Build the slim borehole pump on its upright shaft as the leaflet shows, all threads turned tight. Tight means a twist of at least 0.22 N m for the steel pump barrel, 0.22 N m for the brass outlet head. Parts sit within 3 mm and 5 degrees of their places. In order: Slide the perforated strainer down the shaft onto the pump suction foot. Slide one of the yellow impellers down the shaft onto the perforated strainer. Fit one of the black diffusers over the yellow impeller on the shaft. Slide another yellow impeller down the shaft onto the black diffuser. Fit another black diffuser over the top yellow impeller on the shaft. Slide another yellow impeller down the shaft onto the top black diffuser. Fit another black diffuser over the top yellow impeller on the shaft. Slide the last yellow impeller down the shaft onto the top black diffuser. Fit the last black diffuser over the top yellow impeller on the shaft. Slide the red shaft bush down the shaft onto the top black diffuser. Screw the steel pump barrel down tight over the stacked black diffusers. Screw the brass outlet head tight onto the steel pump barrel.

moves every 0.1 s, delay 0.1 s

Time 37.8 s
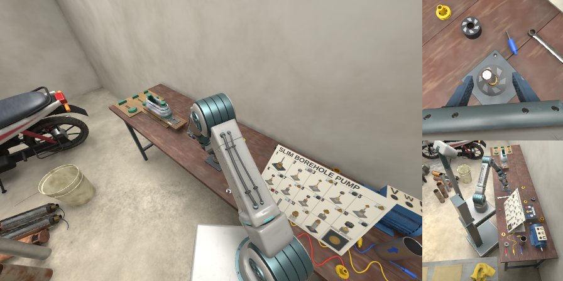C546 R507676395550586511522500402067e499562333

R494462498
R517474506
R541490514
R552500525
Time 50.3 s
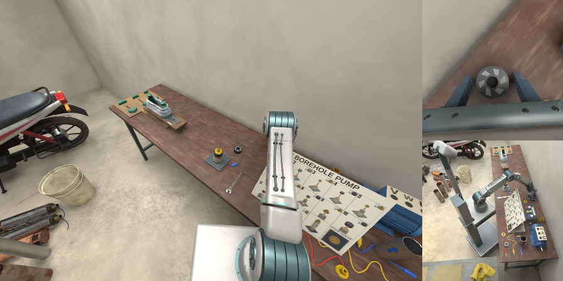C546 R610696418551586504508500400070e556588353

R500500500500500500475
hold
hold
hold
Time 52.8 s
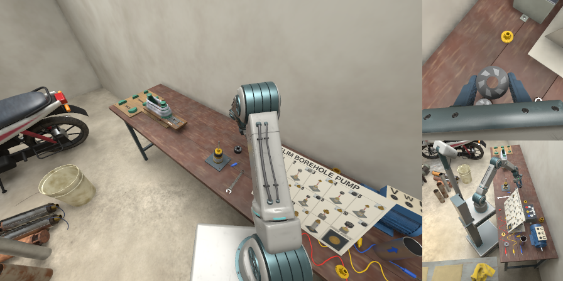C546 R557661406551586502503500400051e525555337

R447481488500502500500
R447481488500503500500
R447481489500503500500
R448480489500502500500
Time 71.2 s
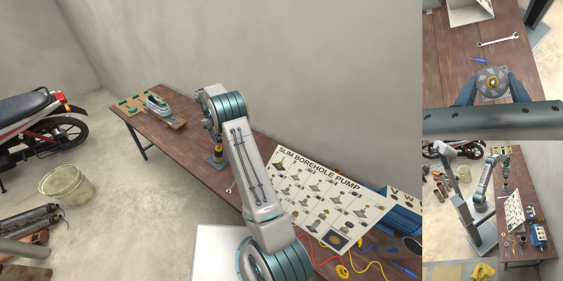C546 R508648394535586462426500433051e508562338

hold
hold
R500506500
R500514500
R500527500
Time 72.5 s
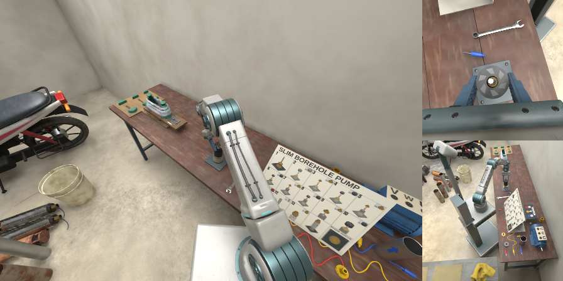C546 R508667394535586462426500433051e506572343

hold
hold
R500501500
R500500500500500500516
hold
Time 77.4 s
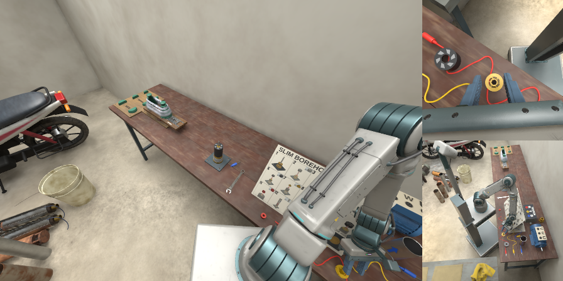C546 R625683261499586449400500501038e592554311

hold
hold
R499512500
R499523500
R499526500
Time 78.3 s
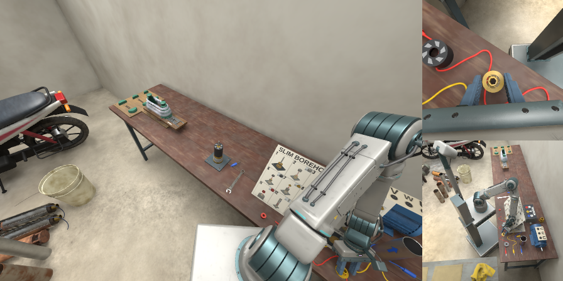C546 R625693261499586449400500501038e598563315

R500501500
R500500500500500500462
hold
hold
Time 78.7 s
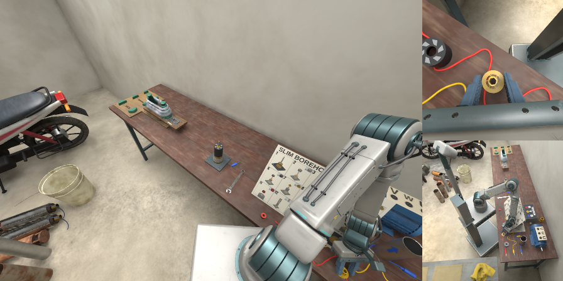C546 R625695261499586449400500501030e598564315

hold
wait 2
R499487500
R498473502
R489464512500498500500e468469500
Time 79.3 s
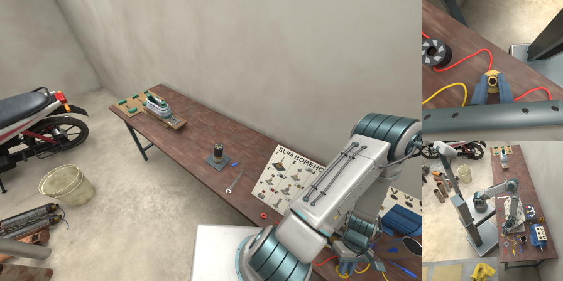C546 R625693261499586449400500501016e597562315

R479465523500495500500e457468507
R471469533499494500500e451470510
R467474537499494500500
R466479539500493500500
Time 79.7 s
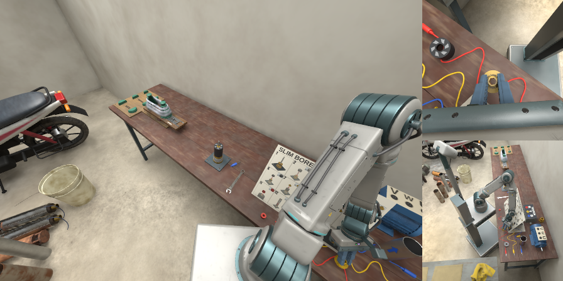C546 R618679269502586449400500496016e581549316

R465482540500492500500
R464484540500493500500
R464485541500493501500
R464487542500493501500
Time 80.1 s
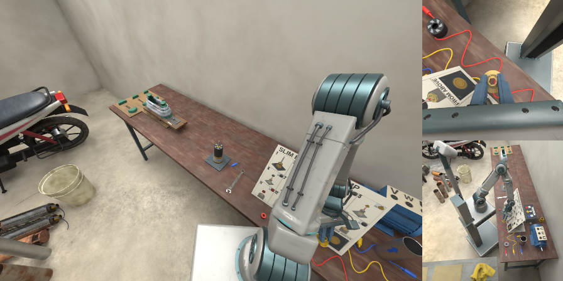C546 R603671286508586449401501485016e561540318

R463488542500492501500
R463488542500493500500
R464488542500493500500
R464489542500493500500
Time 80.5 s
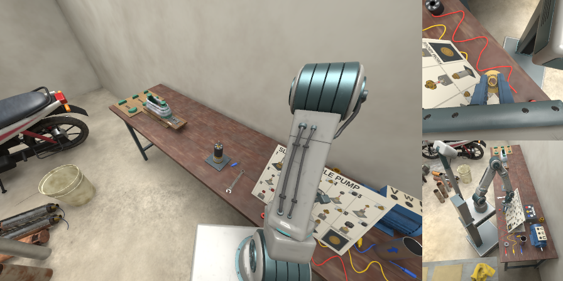C546 R588665303513586450403500475016e546535315

R464490541500492501500
R464489542500492501500
R464489542500493500500
R464489543500493500500
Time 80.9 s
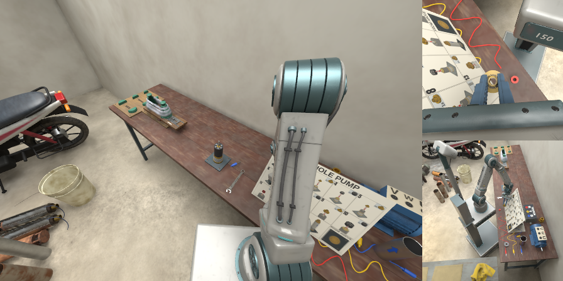C546 R572660321519586452407500464016e536533313

R464490543500493500500
R464490542500493500500
R463490542500492500500
R463491543500492501500
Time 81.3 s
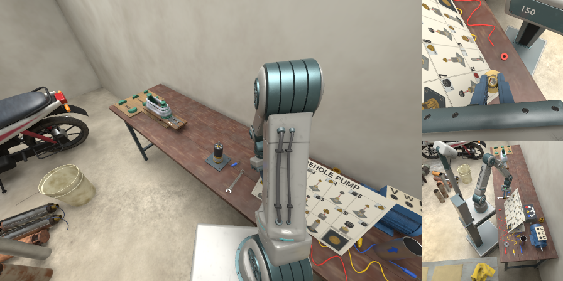C546 R557656338524586454411500455016e529535315

R463491543500493501500e481510511
R464491543500493500500
R463491542501492500500
R463492542501492500500
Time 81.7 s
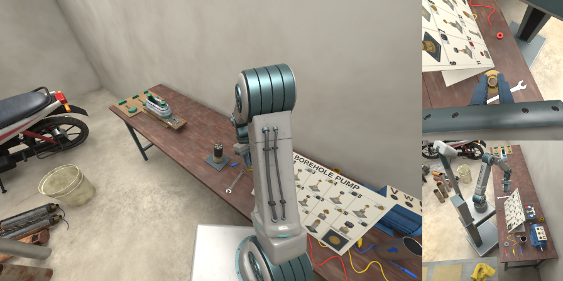C546 R542652356528586456416500445016e521539319

R464491543500493500500
R464490543500493500500
R464488543500492500500
R464487541500492500500
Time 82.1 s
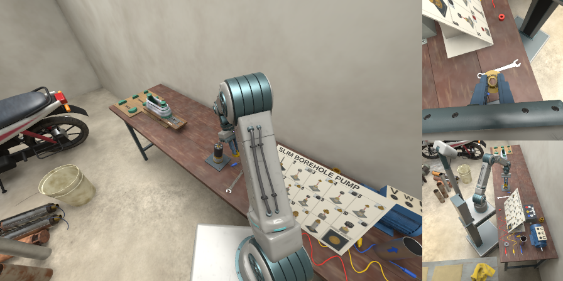C546 R526648374533586460423500437016e515546326

R465487540500493500500
R469493536500494500500
R475500530501495500500
R485510517
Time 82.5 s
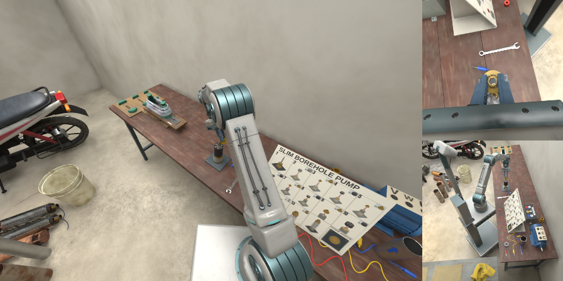C546 R512643390537585463429500429016e509556333

R494515507
R500512501
hold
hold
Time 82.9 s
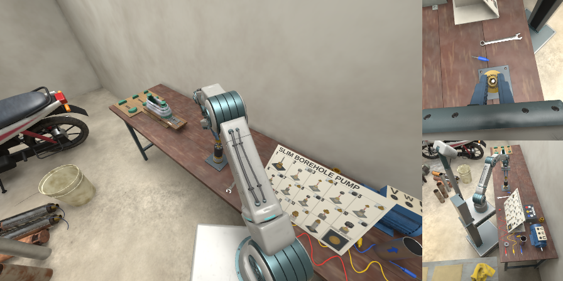C546 R508648395538586465431500427016e506562337

hold
R501504500
R501508500
R500511500
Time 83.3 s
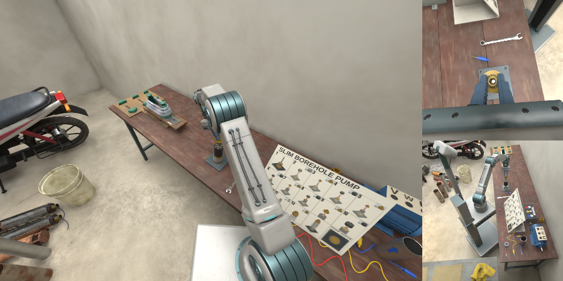C546 R508648395537586465431500427016e506562337

R500512500
R500514499
R500520500
R500525500
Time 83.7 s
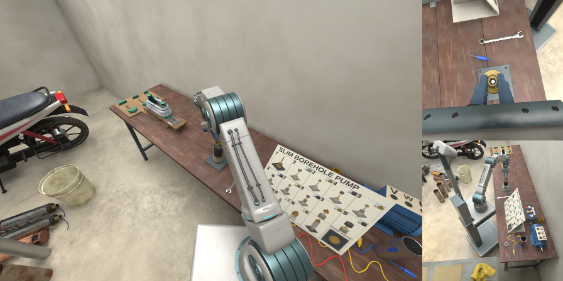C546 R508652395538586465431501427016e506564339

R500528500
R500525500
R500520500
R500515500
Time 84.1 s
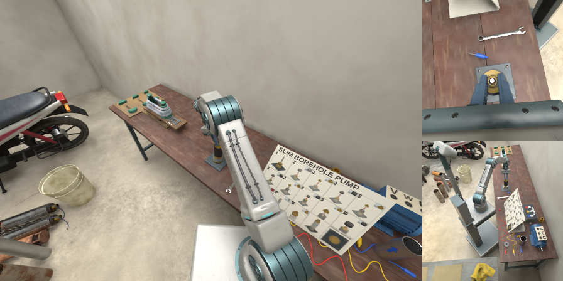C546 R508660395538585465431501428016e505568341

R500515500500499501500
hold
R500514500
R500509500
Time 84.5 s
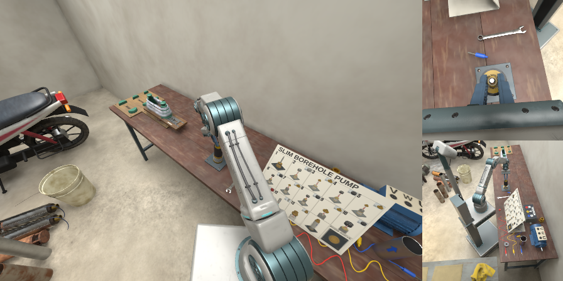C546 R508660395538585464431500427016e505569342

R501504500
hold
R501503500
hold
hold
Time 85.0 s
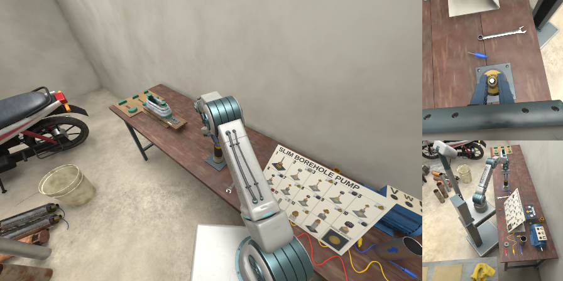C546 R508660395538585465431500427016e505568341

R500502500
R500500500500500501515
hold
hold
hold
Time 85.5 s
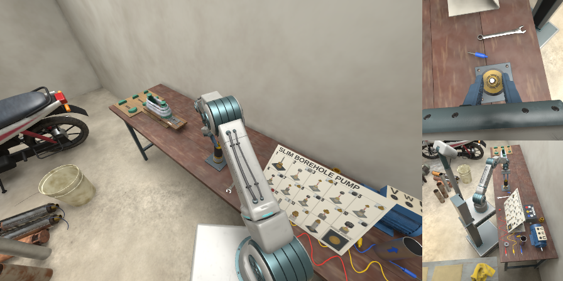C546 R508660395537586465431500427031e506568340

R499498500
R495488504
R492477508
R494470506
R503470497
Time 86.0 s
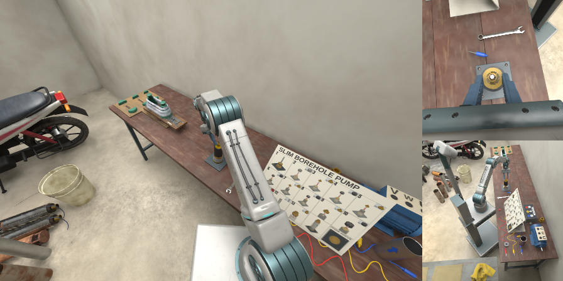C546 R506656396537586465431500427031e506567340

R519481482
R534495467
R542504460e513464476
R543505459500500500539
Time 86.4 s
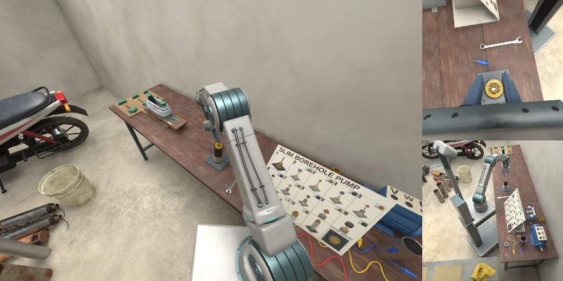C546 R513648390537586465431500427031e509557334

R542504459
R542503459
R542503459
R541502460
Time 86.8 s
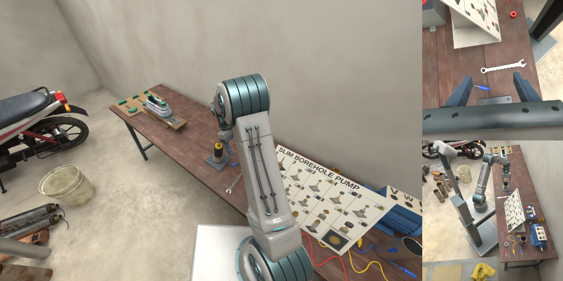C546 R530650373537586465432500427070e515545325

R541502460
R542501460
R542502460
R543502460500501500500
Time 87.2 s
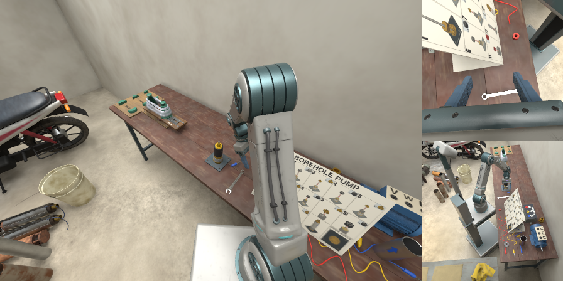C546 R550651354537586465432500427070e524535314

R542502460
R543502461500502500500
R542503462
R543504462
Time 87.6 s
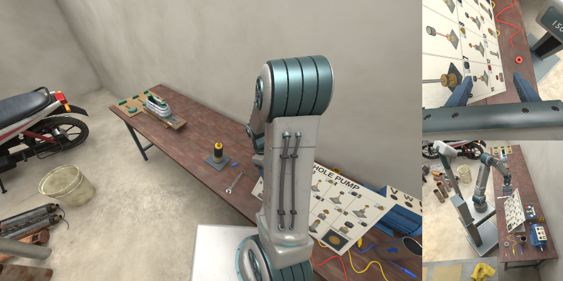C546 R565652340537586465430500428070e530531309

R543504461499501500500
R543505461
R542506461500501499500
R542507461500501499500
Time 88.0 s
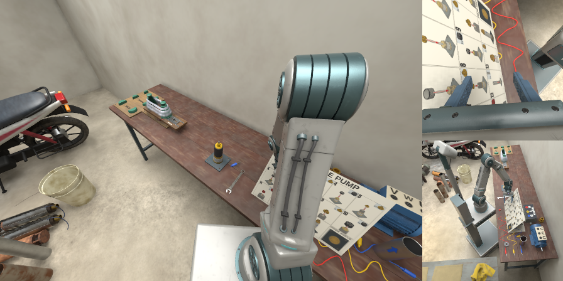C546 R583654324536586463429499429070e537529305

R541507460
R541508460
R540509460
R540510460
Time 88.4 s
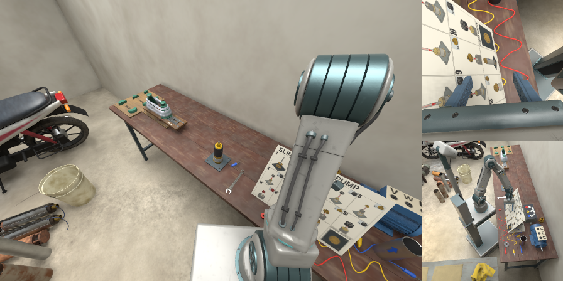C546 R601657307536586463429500430070e545529305

R539511460e522511513
R539513459500499500500e524514516
R537514459
R537514458500498499500
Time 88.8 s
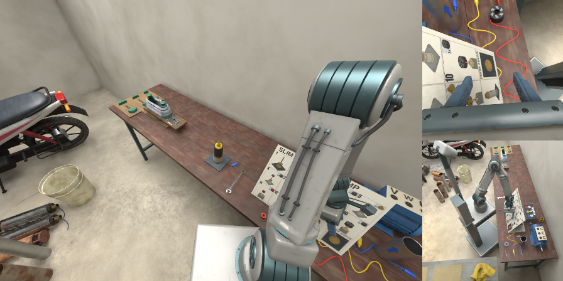C546 R617661291536586463429500430070e555533309

R536514457500497499500
R535515457500497500500
R535515457500497500500
R535516456500496499500
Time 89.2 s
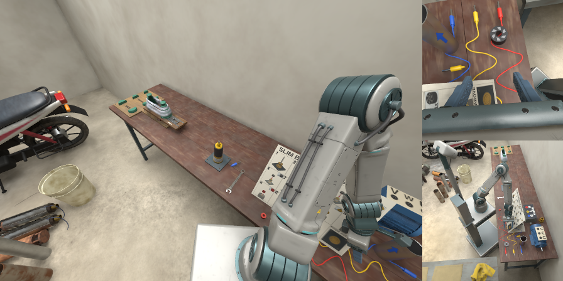C546 R632668273537586465431500427070e569543316

R533517457500496499500
R531518458500496499500
R527518462500496500500
R522519469500496500500
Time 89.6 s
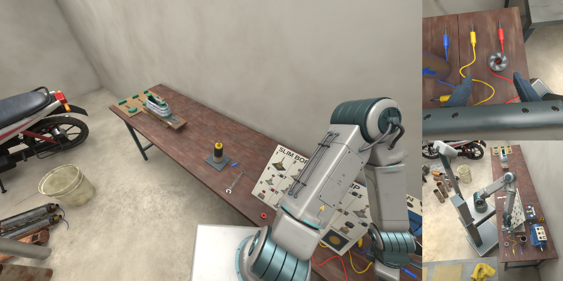C546 R646675254539586467435500424070e588559322

R514519481
R506518491
R501511498
R500504500
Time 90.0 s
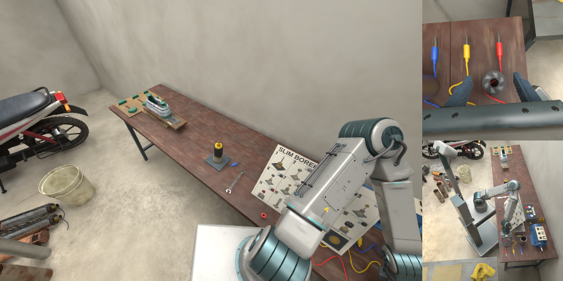C546 R652683245540586468438500422070e599572321

hold
hold
R499512501
R499524501
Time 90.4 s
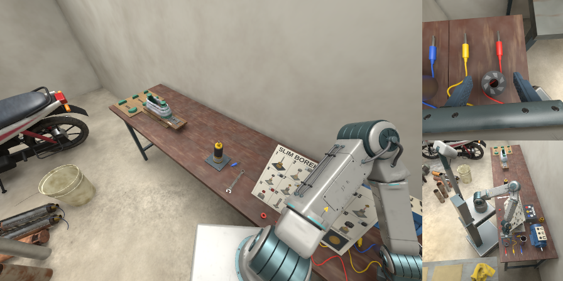C546 R652684245540586468438500422070e600574322

R499527501
R499521500
R499514499
R500509499
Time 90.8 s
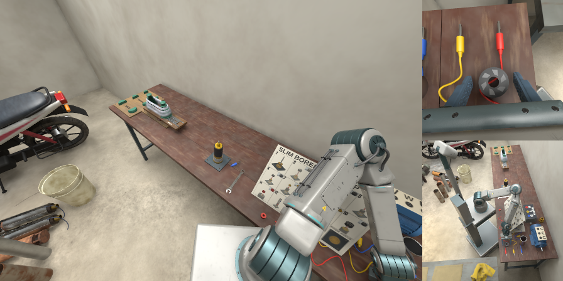C546 R651693246540586468438500422070e602585325

hold
R500501501
R500500501
R500500500500500500475
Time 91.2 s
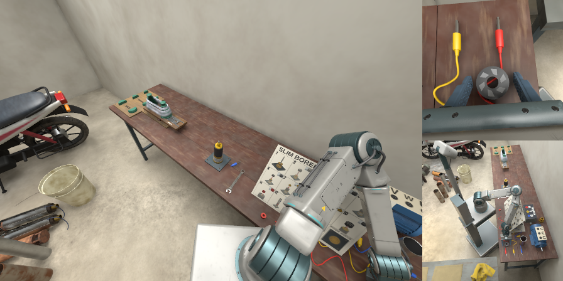C546 R652696245540586468438500422070e603588326

hold
hold
hold
hold
R500500500500500499492
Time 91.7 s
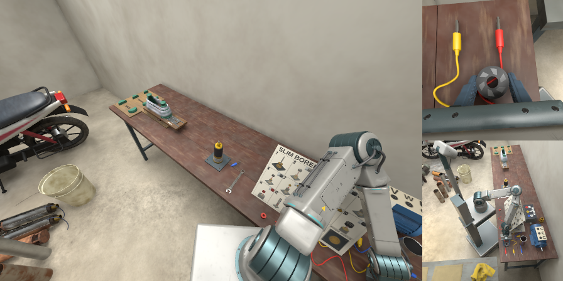C546 R652696245540586468438500422051e603588326

hold
hold
hold
R500487500
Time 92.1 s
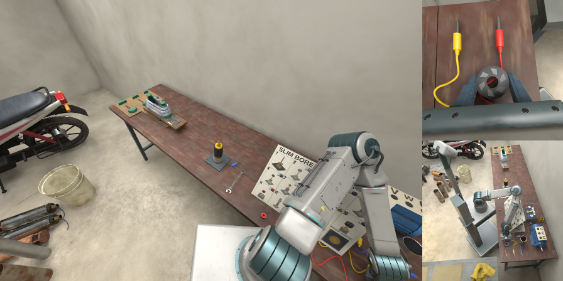C546 R652696245541586468438500422051e603588326

R498473503
R489464514500503500500
R479464526500505501500
R472468536500507501500
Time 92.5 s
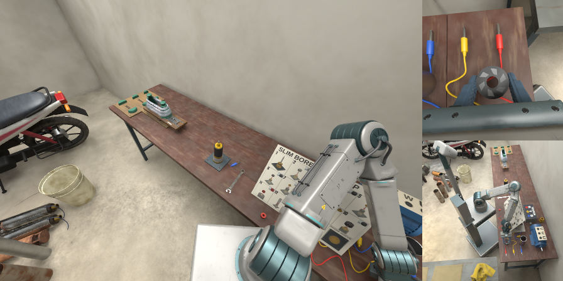C546 R647683251539586467435500424051e594571325

R469473540500508500500
R466477541500507500500
R465480542500507500500
R464482542500506501500
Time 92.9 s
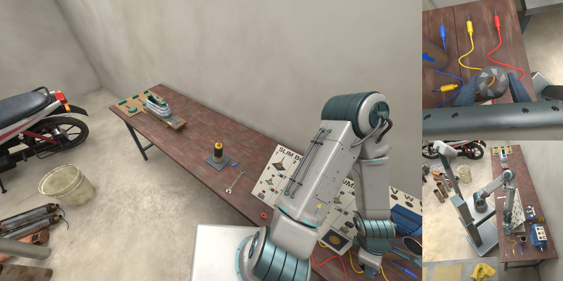C546 R636674265537586463429500430051e579555324

R464483542500506501500
R462484542500505500500
R462485542500505500500
R461487542500504501500
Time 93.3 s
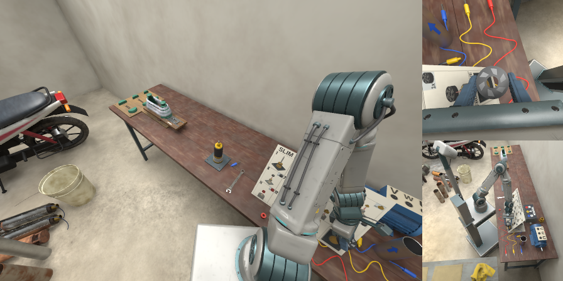C546 R620667283534586461424501436051e562540316

R461487541500504501500
R461488541
R460489542500502500500
R460490541500502500500
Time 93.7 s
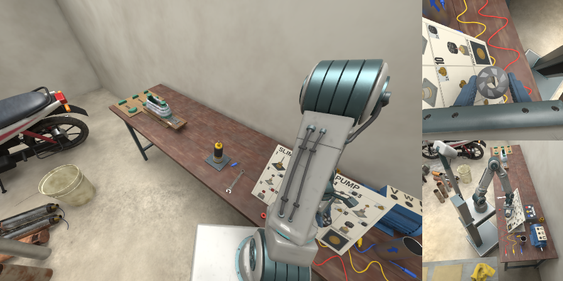C546 R604661300532586459421500439051e550533310

R461490541500502500500
R460490541
R460491542
R460491541
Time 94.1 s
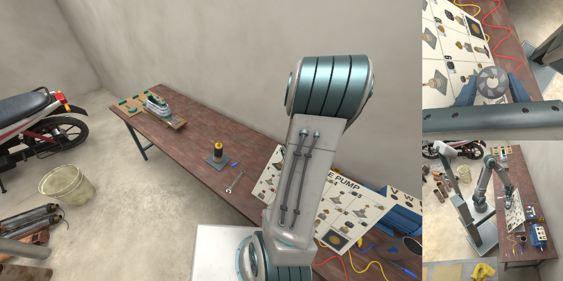C546 R587657317531585458420500441051e541530308

R459492541
R459492541
R459493541500499501500
R459493540
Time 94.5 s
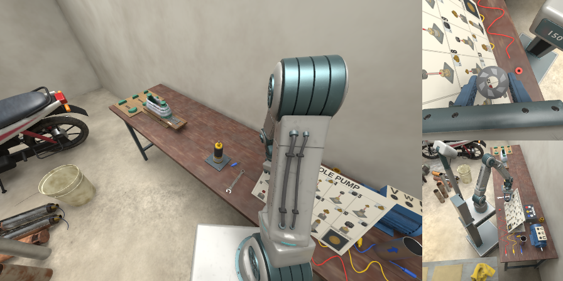C546 R570653334531585458420500441051e534531309

R459493540500498500500
R459493541
R459495541500498500500
R459495541501498501500
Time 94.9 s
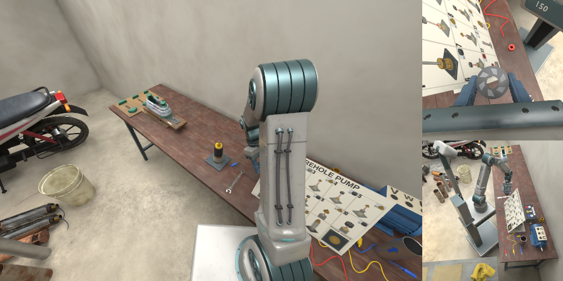C546 R553650351532585459421500439051e528535314

R459495541501498500500
R458495541500498500500e479517518
R459495541500497500500
R459494541
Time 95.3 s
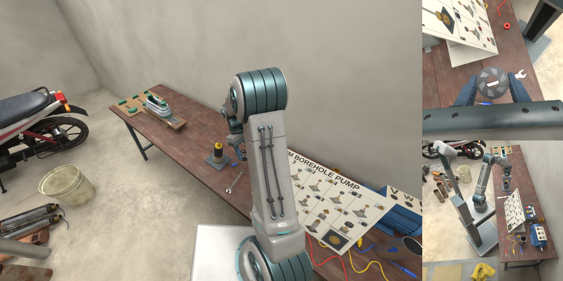C546 R535648368533586460423500436051e520541322

R460492540500498500500
R459491540500498500500
R460491539500497500500
R465495534
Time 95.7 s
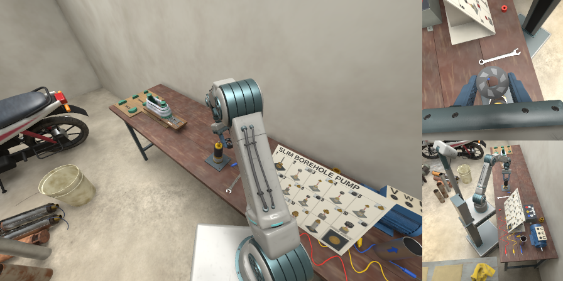C546 R518645384534585461425500434051e513551330

R472502528
R484511517501499500500
R494516507
R499511500
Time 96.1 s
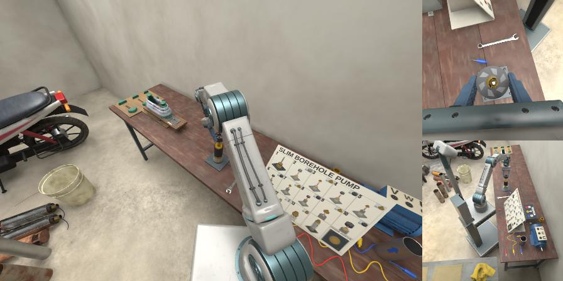C546 R508647394535586462426500432051e508562337

hold
R500501500
hold
R501500500
hold
